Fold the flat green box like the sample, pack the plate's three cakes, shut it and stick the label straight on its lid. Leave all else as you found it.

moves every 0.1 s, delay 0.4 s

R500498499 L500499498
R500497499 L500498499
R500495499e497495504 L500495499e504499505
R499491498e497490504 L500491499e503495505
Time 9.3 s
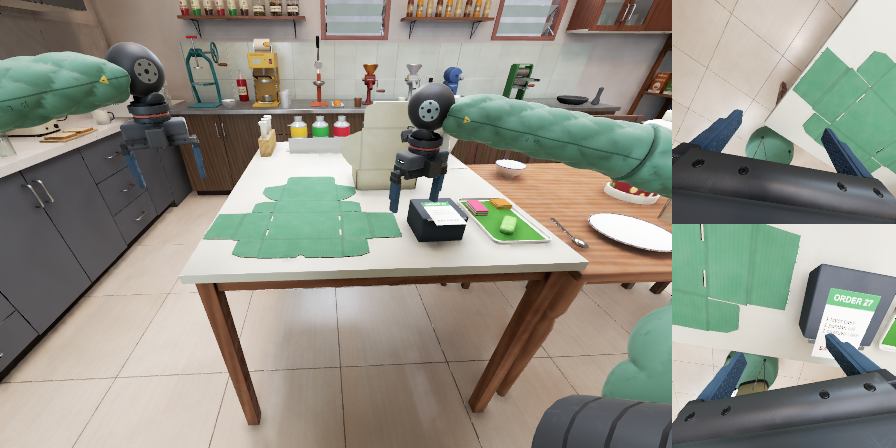C532 R546581392500600500590500544110e658546336 L408565392500600500590500544110e341529286 E474532

R499486498e497486504 L500486498e503491505
R499483498e497483504 L499483498e503488505
R500479499e497480503 L499480498e503485505
R500476499e497477504 L500476499e504481505
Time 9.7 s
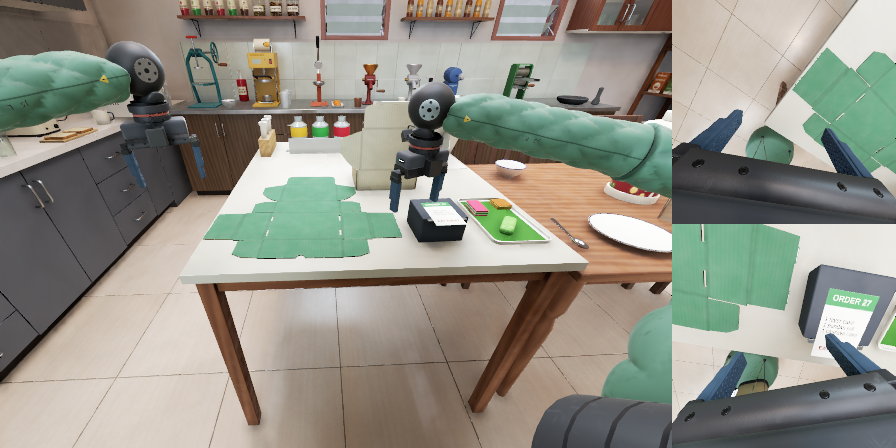C533 R547581392500600500590500544110e658546336 L408565392500600500590500544110e342529286 E474532

R500473499e497476504 L500473499e504480505
R499471498e496475504 L500472499e504479505
R499474498e496476504 L499475498e504481505
R499477498e497479504 L499478498e504483505
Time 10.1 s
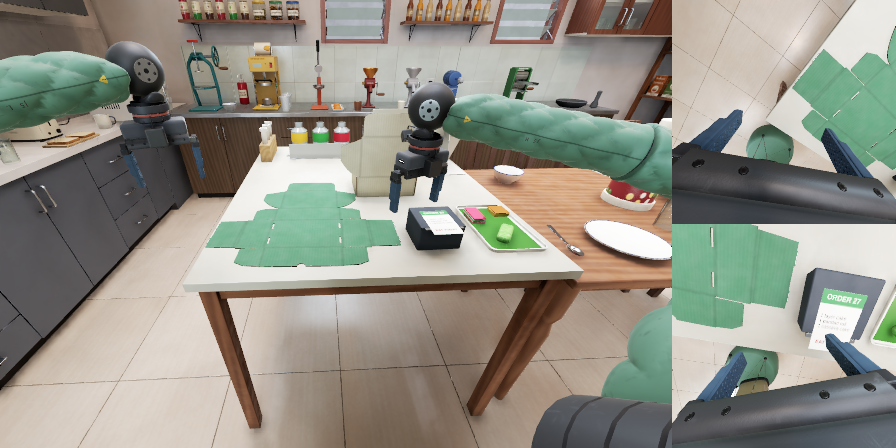C532 R547581392500600500590500544110e658547336 L408565392500600500590500544110e341530286 E474532

R500480499e497481504 L499480498e503485506
R500479499e497478504 L500479499e503483506
R500475499e497475504 L500475499e504480506
R499474498e497475504 L500475498e504479505
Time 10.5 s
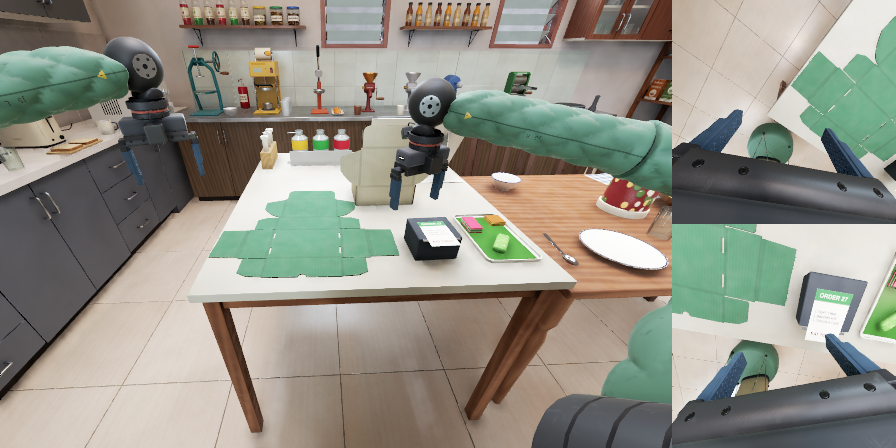C532 R546579392500600500590500544110e658546336 L408563392500600500590500544110e342529286 E474532

R499476498e497476504 L500476498e504481505
R499479498e497478504 L499479498e503483506
R500477499e497477504 L499478499e504482506
R500476499e497476504 L500477499e504481506
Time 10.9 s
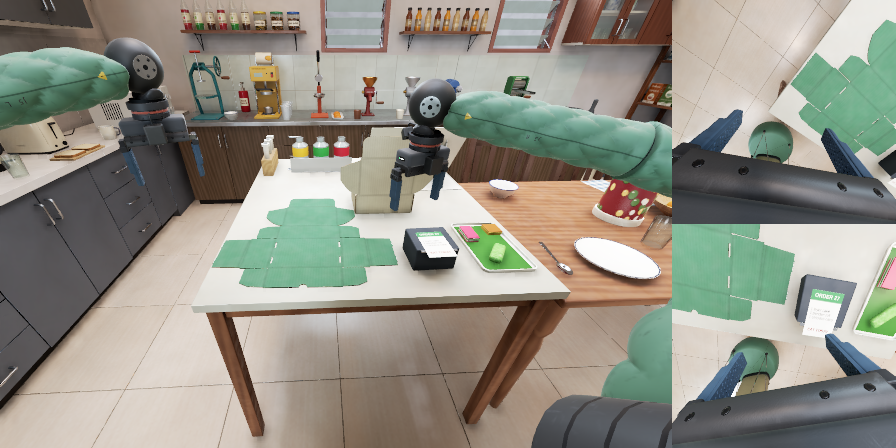C532 R547579392500600500590500544110e658547336 L408564392500600500590500544110e342529286 E474532

R500476498e497476504 L500476498e504481506
R499475498e497475504 L500475498e504480505
R499476499e496476504 L499476498e504481505
R499480498e496480504 L499481498e504485506
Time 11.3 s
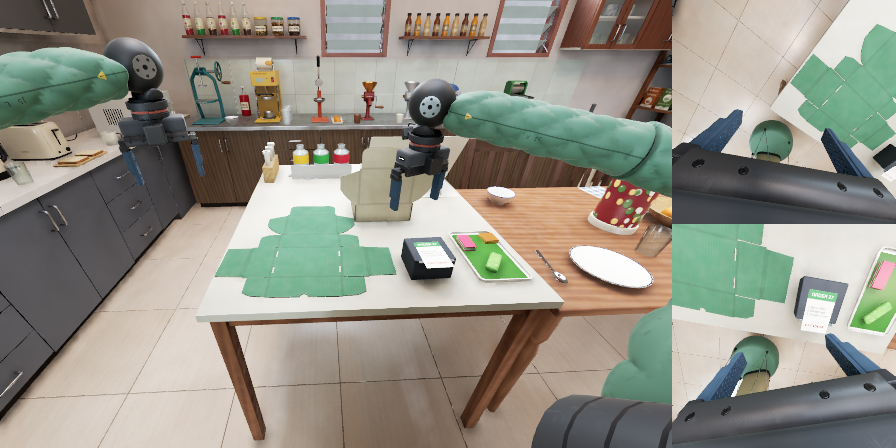C532 R547579392500600500590500544110e658547336 L408564392500600500590500544110e342529286 E474532

R500481498e497481504 L499482498e504486506
R500480499e497480504 L500479499e504484506
R500478499e497478504 L500478499e504483506
R500479498e497478504 L500479498e504483506
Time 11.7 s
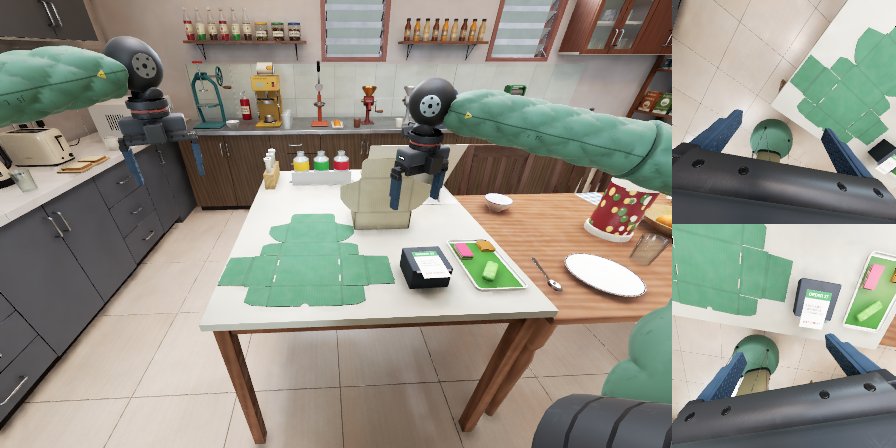C532 R546579392500600500590500544110e658546336 L408563392500600500590500544110e342528286 E474532

R499477498e496477504 L499478498e504483506
R499477498e496478505 L499478498e504483506
R499477498e496477505 L499478498e504482506
R500478498e496477504 L500478498e504482506
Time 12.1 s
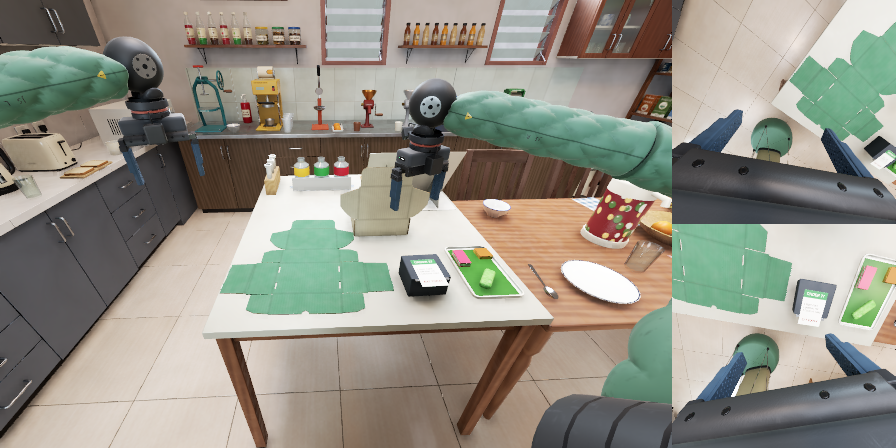C532 R547579392500600500590500544110e658547336 L408564392500600500590500544110e342529285 E474532

R500477499e496477504 L500477498e504482507
R500477499e496476505 L500477498e504482507
R499475498e496475505 L500476498e504480506
R499475498e496475505 L499476498e505480506
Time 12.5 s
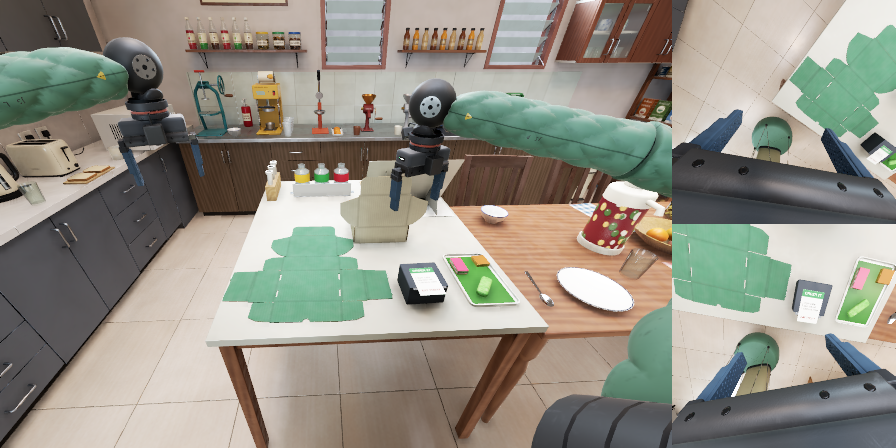C532 R547580392500600500590500544110e658547336 L408564392500600500590500544110e342529285 E474532

R499477498e496476505 L499477499e505482506
R499479498e496478504 L499479499e504484507
R499479498e496477504 L500479498e504483507
R500479499e497477504 L500480498e504483506
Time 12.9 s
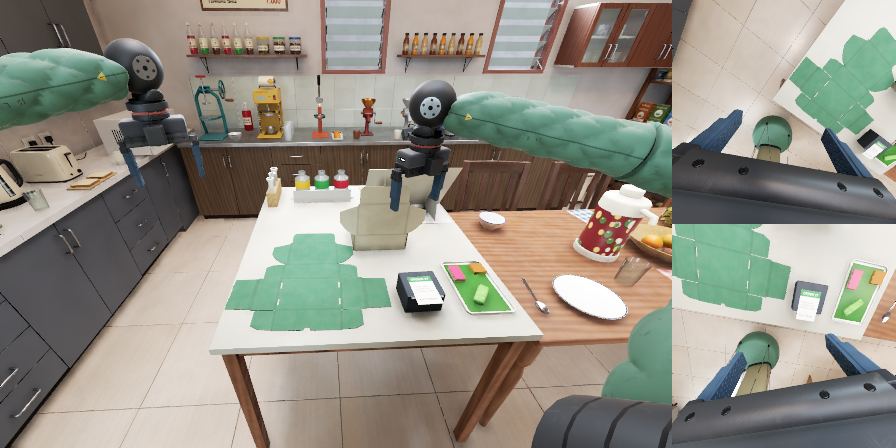C532 R547580392500600500590500544110e658547336 L408564392500600500590500544110e341529285 E474532

R500482498e497479504 L500483498e504485506
R500487498e497483504 L499487498e504489507
R499490498e496488505 L499490498e504494507
hold
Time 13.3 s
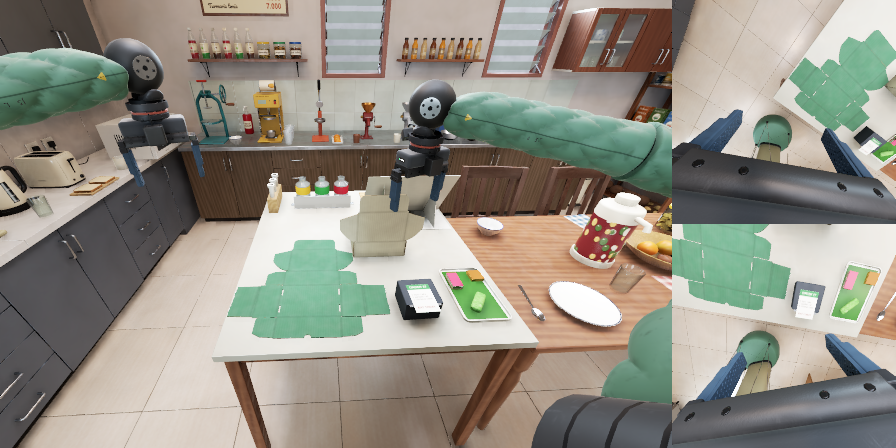C532 R547580392500600500590500544110e658547336 L408564392500600500590500544110e342529285 E474532

hold
hold
hold
hold
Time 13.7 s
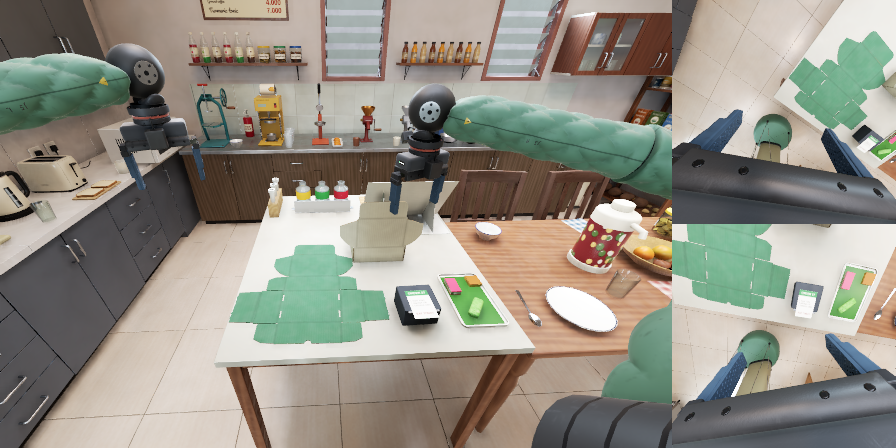C532 R547582392500600500590500544110e658546335 L408566392500600500590500544110e341529285 E474532

hold
B502502494
B507507481
B513512464
B518517450
